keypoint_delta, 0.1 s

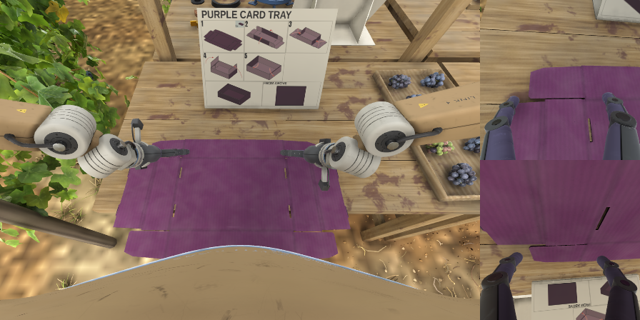R 199 543 331, -9 83 54, -99 -10 0, 117, tips 0 -67 147, 0 67 147. L -238 544 333, 9 84 54, 99 -11 1, 126, tips 0 74 146, 0 -73 147. Base. Head 0 60. Camera 579, 0 87 50, 100 0 0

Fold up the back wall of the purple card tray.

R493476518452509506487501464t500508499i500491499 L531478492492499509500519458t500500500i500500500 B500500500
